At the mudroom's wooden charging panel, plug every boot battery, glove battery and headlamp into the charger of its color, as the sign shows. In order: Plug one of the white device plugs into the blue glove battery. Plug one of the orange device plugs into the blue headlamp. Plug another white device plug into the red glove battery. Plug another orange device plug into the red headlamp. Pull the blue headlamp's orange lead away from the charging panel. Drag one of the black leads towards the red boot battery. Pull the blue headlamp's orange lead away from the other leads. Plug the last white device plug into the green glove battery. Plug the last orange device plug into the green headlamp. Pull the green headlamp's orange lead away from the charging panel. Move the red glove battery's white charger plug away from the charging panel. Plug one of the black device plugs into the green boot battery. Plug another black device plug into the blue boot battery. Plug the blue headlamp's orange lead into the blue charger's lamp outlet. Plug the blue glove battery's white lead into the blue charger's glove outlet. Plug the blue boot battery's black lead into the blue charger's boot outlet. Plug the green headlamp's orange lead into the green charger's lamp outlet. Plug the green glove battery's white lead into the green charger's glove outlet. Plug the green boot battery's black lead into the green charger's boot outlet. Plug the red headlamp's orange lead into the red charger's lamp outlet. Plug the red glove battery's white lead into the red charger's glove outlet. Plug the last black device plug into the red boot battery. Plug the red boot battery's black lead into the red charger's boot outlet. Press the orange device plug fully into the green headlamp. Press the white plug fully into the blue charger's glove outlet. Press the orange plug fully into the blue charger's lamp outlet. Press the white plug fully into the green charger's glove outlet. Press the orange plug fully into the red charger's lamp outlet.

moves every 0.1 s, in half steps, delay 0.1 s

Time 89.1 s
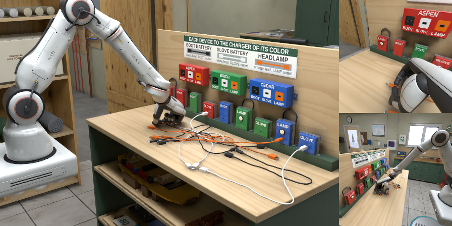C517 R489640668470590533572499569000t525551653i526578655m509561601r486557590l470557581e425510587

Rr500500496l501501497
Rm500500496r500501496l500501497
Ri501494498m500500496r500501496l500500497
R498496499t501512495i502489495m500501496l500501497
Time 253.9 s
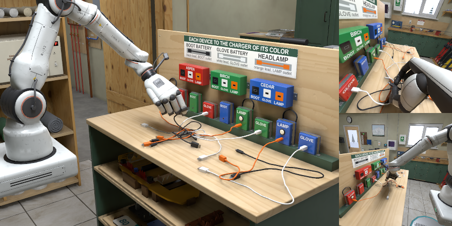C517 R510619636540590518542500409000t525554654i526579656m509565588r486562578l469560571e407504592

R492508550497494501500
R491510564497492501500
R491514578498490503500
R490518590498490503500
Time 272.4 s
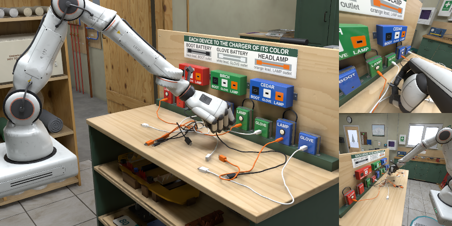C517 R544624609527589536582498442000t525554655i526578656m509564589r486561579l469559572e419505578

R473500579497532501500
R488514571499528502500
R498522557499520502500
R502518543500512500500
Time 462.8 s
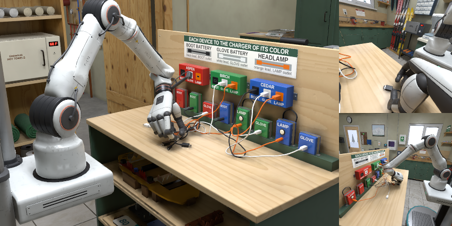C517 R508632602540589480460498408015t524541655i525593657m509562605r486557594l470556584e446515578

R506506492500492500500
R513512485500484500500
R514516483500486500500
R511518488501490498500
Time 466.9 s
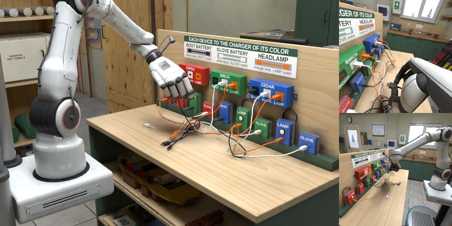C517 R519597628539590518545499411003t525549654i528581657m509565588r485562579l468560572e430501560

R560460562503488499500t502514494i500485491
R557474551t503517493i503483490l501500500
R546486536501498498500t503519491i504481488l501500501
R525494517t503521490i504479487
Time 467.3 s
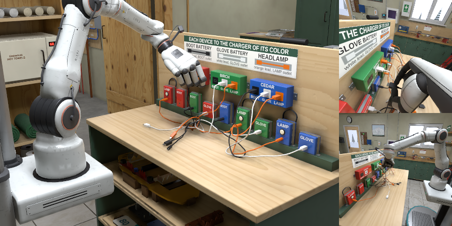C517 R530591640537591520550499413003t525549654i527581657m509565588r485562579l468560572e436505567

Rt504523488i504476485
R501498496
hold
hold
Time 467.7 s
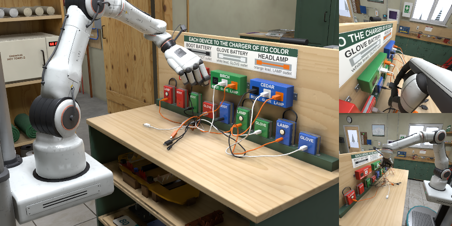C517 R531591641538590521550499414003t526548654i526581657m509565588r485562579l468560572e436505568

hold
hold
hold
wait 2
R518496512503496499500
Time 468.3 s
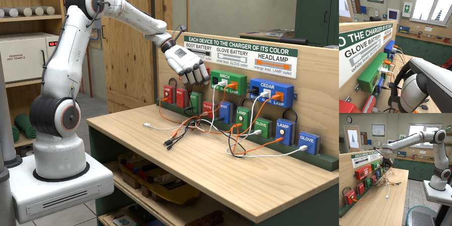C517 R531591641538590521550499414003t526548654i526581657m509565588r485562579l468560572e436505568

R535496523506494499500
R528498516
R509498504
hold
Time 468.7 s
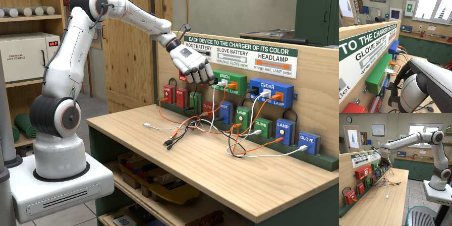C517 R537591645538590524552501415003t526548654i526581657m509565588r485562579l468560572e439507570

Rt502520491i504480488l501500500
Rt501516493i503484491m500500498r500501498l500501499
Rt501511496i502488494
Rm500500499r500500499l501500500
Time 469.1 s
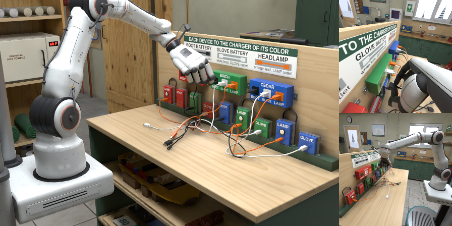C517 R537591645538589524553501415003t525548654i526581657m509565587r486563578l468561571e439507570

Rm500500501r500499500
R506498502502500501500
R513498509503500502500
R518498510
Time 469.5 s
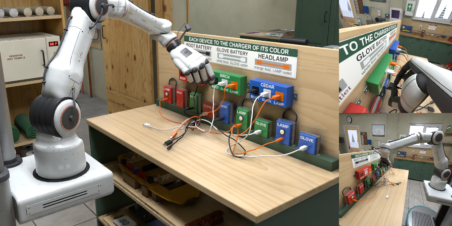C517 R538591646537589525552502415004t525548655i526581657m509565588r486562578l469560571e440508571

R514496507
R508496503
hold
hold
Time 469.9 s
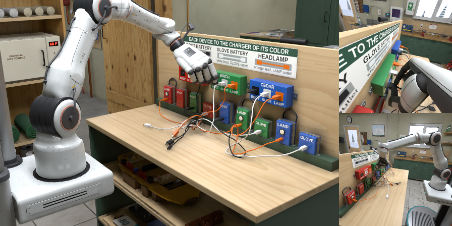C517 R540591647537590525552502415004t525548655i526581657m509565588r486562578l469560571e441509572

hold
hold
hold
R502498497
R502496497
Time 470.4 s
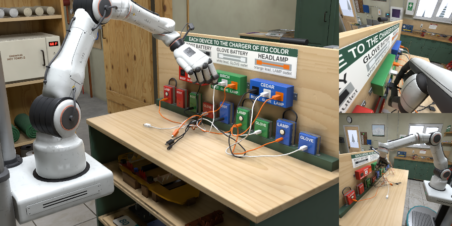C517 R540591647537589525553502415004t525548655i526581657m509565588r486562578l469560571e441509572

R504496498
R503498499502502501500
R503498502502504501500
R505498503502506501500t503512495i502487493m500499501r500500501l501499501
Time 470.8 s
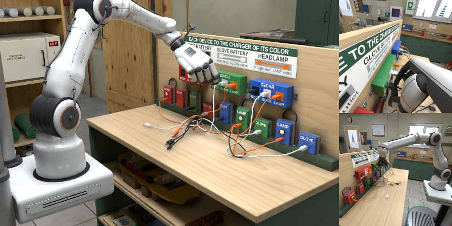C517 R541590648537589525551503414004t525548654i526581657m509565588r486562578l469560571e442509573

Rt503515494i502485492
Rt504517493i503483490
Rt504519491i504481488
Rt504522490i504479487
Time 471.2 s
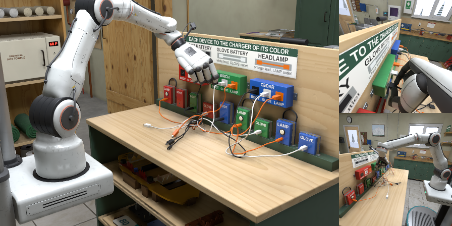C517 R541590648537589525550503413003t525548654i526581657m509564589r486562579l469559572e442510573

Rt505527486i505474483
R503498499498502496500t506530484i507471480
R503498502494502494500t506531483i506470479
R505500503492502494500
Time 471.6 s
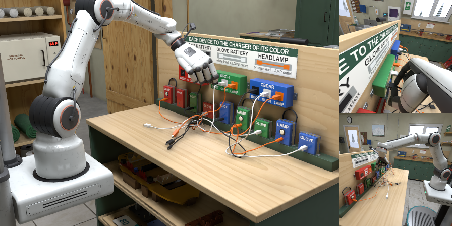C517 R541590648539589523549501413003t525548654i526581657m509564589r486562579l469559572e442511574

R506498502492504494500
R508498503498504499500
R508498503505502503500
R507498500505500503500
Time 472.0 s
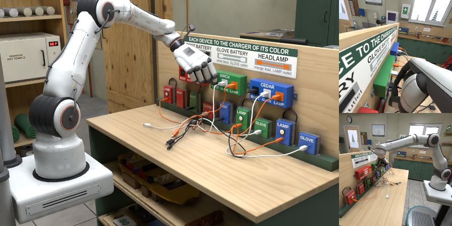C517 R541591648541589520547499412003t525549654i526582657m509564589r486562580l469559572e443512576

hold
hold
R509498501502502501500
R511498502503504502500
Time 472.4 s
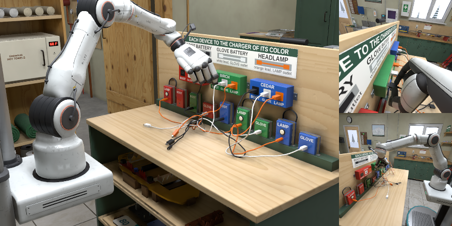C517 R541591648540589521546500411002t524549654i526582657m509564589r486562580l469559572e443512576

R512498503
R514498505
R514498505
R514498505t505530484i507470480
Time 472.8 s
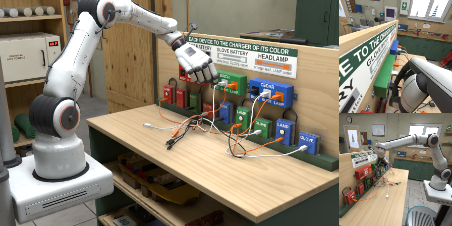C517 R542591649540589522545502411002t523549653i526582657m509564589r486562579l469559572e444513577

hold
R511500502
hold
hold
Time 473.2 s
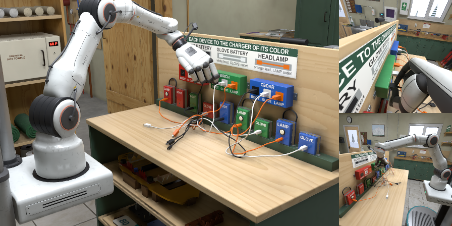C517 R543590649540589522545501411002t522549654i526581657m509564589r486562580l469559572e444513577

hold
R509500501
R511502502
R512502503
hold
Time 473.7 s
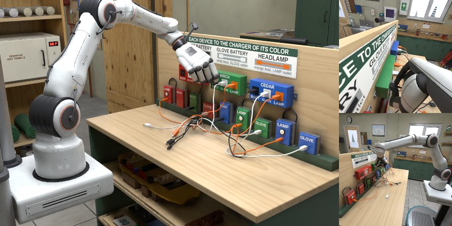C517 R543590649540589521544501410002t522549654i526582657m509564589r486562579l469559572e444514578

hold
R507500500
R501500496t505523488i505476485
Rt502508497i502491496
R501500496t500499500i500501500
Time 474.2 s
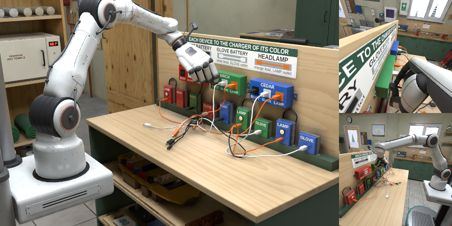C517 R543590649540589522545501411002t523549654i526581657m509564589r486562579l469559572e444513577

hold
Rt500499500i500502500
Rt500498500i500502500
Rt500496500i499506500m500499503r500499502l500499502
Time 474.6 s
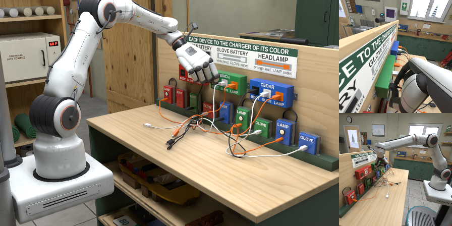C517 R543590649540589522545501411005t522547654i526583657m509564589r486562580l469559572e444513577

Rt501495500i499508500m500499508r500500505
Rt502498500i499508500m500497510r500497508l501497507
Rt502501500i499508500m500499510r500498504l501498505
Ri499507501m500500503r500496506l502497505
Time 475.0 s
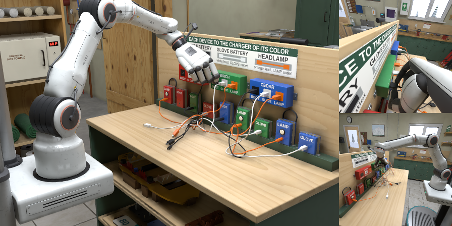C517 R542590650540589522545501411009t524543654i525586655m509561598r486559586l469556577e444513577

Ri499507502m500500503r500498506l501498504
Rm499500503r500499506
Rr500500503l500500502
Ri499507503m500501503l500501502
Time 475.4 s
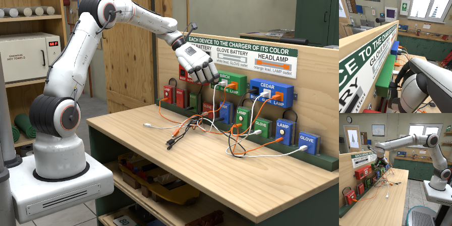C517 R542590650540589521545501411008t524544654i525588655m509561603r486557593l470554582e444513577

hold
R498498489m500501502l500501502
R491492484
R485484480i499506503
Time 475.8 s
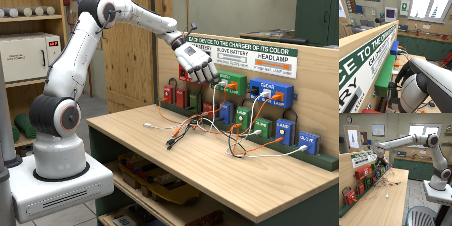C517 R541590648540589521545501411012t525544654i524593658m509562605r486557593l469555585e443512576

R475476480t500498501i499500500
R465472477497494501500i500497499
R463470473496488499500t500499500i501496498
R470478473492480497500
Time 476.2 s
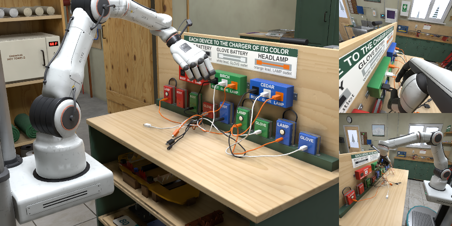C517 R535584644539589522549500413013t524543655i524592657m509562605r486557593l469555585e438506569

R478488478489470495500
R484496484487466494500
R482498483486466493500
R482498483486466493500
